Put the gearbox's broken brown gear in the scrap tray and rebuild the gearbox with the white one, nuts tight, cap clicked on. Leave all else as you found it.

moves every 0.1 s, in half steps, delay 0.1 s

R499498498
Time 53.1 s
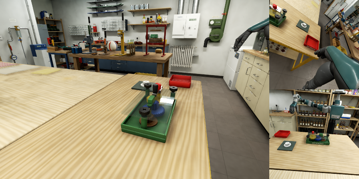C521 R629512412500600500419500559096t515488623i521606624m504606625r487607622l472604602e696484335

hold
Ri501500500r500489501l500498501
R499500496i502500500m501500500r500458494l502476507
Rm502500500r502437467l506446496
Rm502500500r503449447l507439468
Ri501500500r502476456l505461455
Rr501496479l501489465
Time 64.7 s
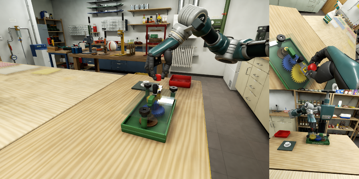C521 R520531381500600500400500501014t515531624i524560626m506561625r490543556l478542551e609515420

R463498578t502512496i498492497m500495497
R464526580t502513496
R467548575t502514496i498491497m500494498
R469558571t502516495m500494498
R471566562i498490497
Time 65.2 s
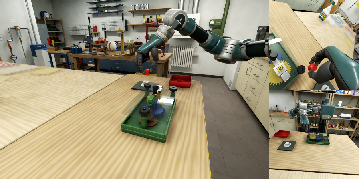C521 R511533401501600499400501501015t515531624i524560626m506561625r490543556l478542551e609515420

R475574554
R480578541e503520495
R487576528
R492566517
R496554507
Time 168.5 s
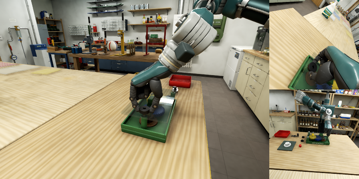C521 R505545342500600500402500521013t513528624i515566626m507544563r490541557l478541551e572464398

R502498491499416498500r500501499e545512535
R502498491498428501500e531506521
R502498493498434501500
R502498493498436501500e510540522
R502498491498436501500t505516496i502485495e502576529
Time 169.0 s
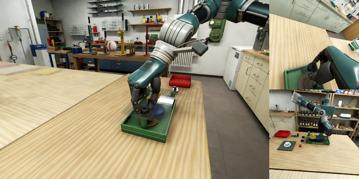C521 R504545342500600501413500451013t514527624i515565625m507545563r490542556l478542551e582468407

R502498493498436499500e495598528
R502496493498434499500e486600516
R502498493499422498500e469604500
R504498493499404498500
R505500495499392496500
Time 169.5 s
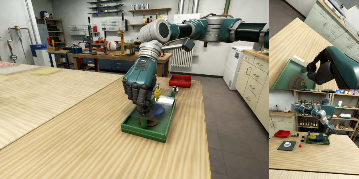C521 R504544342499600501462501407014t516526624i515565625m507545563r490542556l478542551e579491411

R503500495499390496500
R503500495499390498500e419518439
R503498495500388500500
R503498495500388500500e424498425
R503500497501390498500e433478423
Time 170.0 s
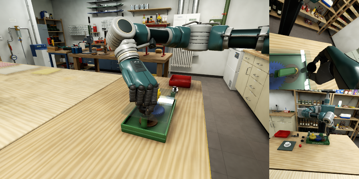C521 R504544342499600500560500420013t517526624i515565625m507545563r490542556l478542551e560499398

R501500498504390499500e444444424
R501498498504390499500t500516495i502486496e455434427
R502494499502418499500e471450448
R502490499502462499500
Re495486489
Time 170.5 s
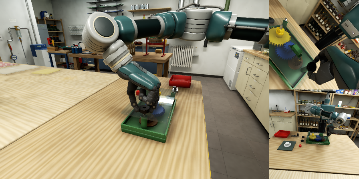C521 R504544342500600499600500495013t516528624i515566625m507545563r490542556l478542551e547488380

R501496498
hold
hold
R501496498
R501480496500504500500
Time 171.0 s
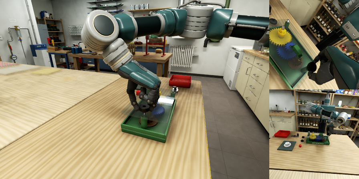C521 R504543342500600500600500496013t515528624i515566625m507545563r490542556l478542551e547486379

R501464489500512500500
R500468461500530500500
R495488435500550500500e492500486
R494528431499564498500e495516495
R495564443500570500500e501530512
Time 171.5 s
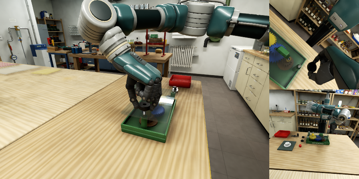C521 R503538332500600500595500469013t515528624i515566625m507545563r490542556l478542551e547484378

R498582463500572500500e513544532
R500580477498572501500e517542539
R501570489498560501500e521534538
R502558493500546500500
R503544495501526502500
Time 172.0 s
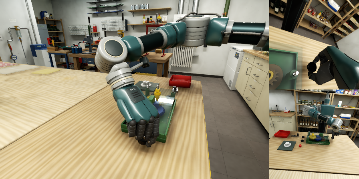C521 R503558325501600500560500420013t515528624i515566625m507545563r490542556l478542551e550492385

R501528498t501511498i502488497
Rt500504499i500496499
R501502498500500500500t500499500i500501500
Rt500499500i500502500
Rt500499500i500502500
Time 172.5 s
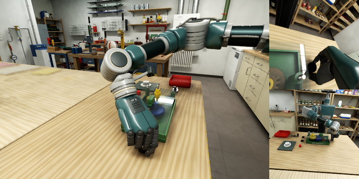C521 R503563325500600500554500416015t515526624i515568625m507545563r490542556l478542551e551496387

Rt500498500i500502500
Rt500494500i500506500m500500502r500499501l500499501
Rt500493500i500506500m500499506r500497503l501498503
Ri500505500m500498507r500498506l501498505
R500498500m500499507
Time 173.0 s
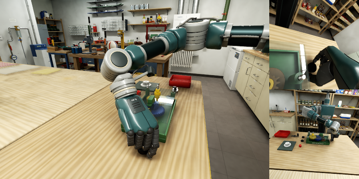C521 R503563325500600500554500416024t515520624i515574625m507544566r490540558l479540553e551496387

Rm499500506r500500503
Rr500500502l500500502
R501500498r500500502
Rr500500502l500500502
Rr500500502l500500502
R501486498500502500500t500498500i500501500r500500502
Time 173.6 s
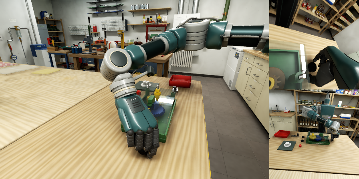C521 R503563325500600500554500416026t515518624i515576625m506543573r490540564l479539558e551496387

R501464498500504500500
R503434503500514500500e514462515
R506410513500532500500e534442532
R510402530500546500500e553444550
R516408550500554500500e570450560
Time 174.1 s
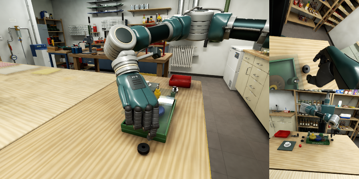C521 R503547328500600500539500408029t515517624i515577625m506543574r490540566l478539559e555488391

R519426569500558500500e584456564
R525448584500558500500e594466564
R526470588500556500500e597482559
R523490583500556500500e590494550
R518506568500550500500e576498537
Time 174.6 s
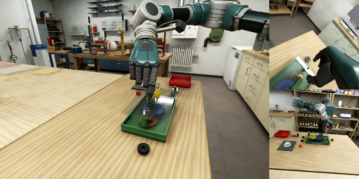C521 R509532349500600500486500401029t515516624i515577625m506543574r490540566l478539559e579477408

R514514550500540500500
R510514528500524500500
R505506509502510499500
hold
hold
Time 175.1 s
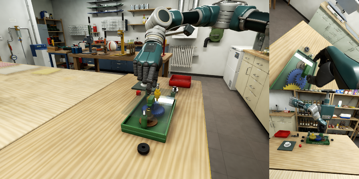C521 R512535359500600500461500408029t515516624i515577625m506543574r490540566l478539559e592477415

hold
R504522501
R505542503t500503500i500497500
R504546501t500505500i500495500
R501536498i500495500
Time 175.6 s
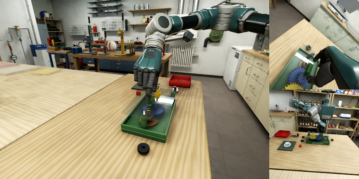C521 R512541360500600500461500408027t515518624i515576625m506543574r490540566l478539559e592479415

R501518496t500504500i500495500
Rt500503501i500494500m500500501
Rt500503501i500499500
Rt500504500
R502500499i500493499
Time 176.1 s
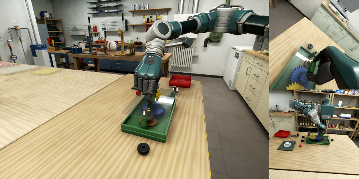C521 R512544360500600500461500408020t515522625i515572626m506543574r490540566l478539559e591482415

R501500498t501512497i502484496m500500497r500501498l501500498
Rt501520494i503476493r500500497
R501496498t502521493i504475492m500500497l501500497
R501490498t502522493m500500497r500500497
R501474498m500500497r500500497l501500498e501488498
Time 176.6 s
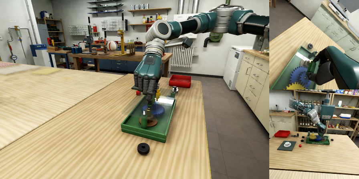C521 R512544360500600500461500408017t516525624i516570625m506543571r490540563l479539557e591482415

R501458498m500500497r500500497l500500498e503482497
R501446498m500500497r500500497l500500498e505478496
R498438499e503478495
R475438507m501500497r500501497l500501498e484478488
R449446518e462486481
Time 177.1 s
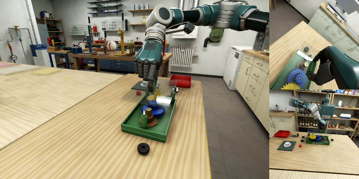C521 R511532360500600500461500408017t516524624i517569625m506543567r491540559l479539554e593477415

R425468529m500501497l500501498e444498476
R410496535r499501499l500501499e429510469
R408522535500500500500e425524467
R416542533e427534466
R427562530m500501499r500502499l500501499e433544466
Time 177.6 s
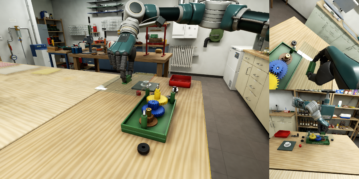C521 R489530369501600499461500408018t516524624i517569625m506544563r490541557l478541552e577477407

R440576525e437552467
R455586516e451556472
R470586510e465556478
R485576504e479544485
R494562502e485538490
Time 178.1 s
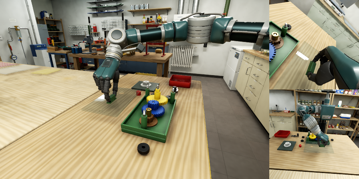C521 R476552375501600499461500408018t515524624i517569625m506545562r490543556l478542551e563491400

R499544498e490526492
R501530498t502517496i501482495
Rt500506499i500494499
Rt500499500i500501500
Rt500499500i501501500
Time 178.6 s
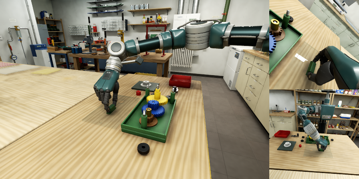C521 R475561375500600500461500408019t515523624i516570626m506545562r490543556l478542551e561496399

Rt500498500i501502500
Rt500498500
Rt500494500i500505500m500499502r500499501l500499501
Ri499505500m500499506r500499502
Rt500496500r500498506l501498505
R501494498t500504500i499497500m500499510r500498509l501498508
R503474497500502500500t500508499i499494499m500499506
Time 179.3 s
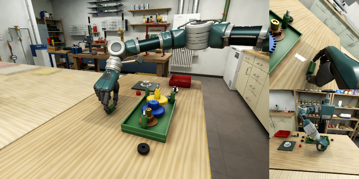C521 R475561375500600500461500408029t515517624i516577626m506544567r490542558l478541552e561496399

R510450497500508500500t500503500i499498500m500500505
R536434503500526500500t500504500i500496500
R564428507502546499500t500499500i500500501e593430560
R588434509502560499500t500505499i500494499m500500499e618418559
R599446506500568500500t500499500i500501500m500500501e627420546
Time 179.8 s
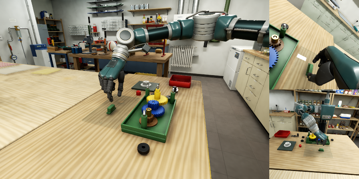C521 R482548376500600501444501417020t515523624i515572626m506544574r490540566l479539559e573486407

R602458503498570501500m500500501e624426530
R604466503499570498500m500500501e617424512
R594476501499566498500e598430496
R581482501498562499500e582456496
R567492502499556498500e566492505
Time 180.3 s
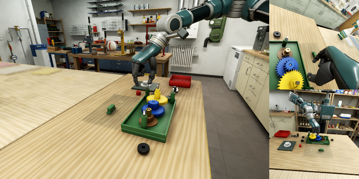C521 R509537379499600500406500467021t515522624i515572626m506543575r490540566l479539559e605464413

R553500504499546498500e549516512
R532504502500528500500e530520511
R512500499502512499500e510510506
Re501504502
hold
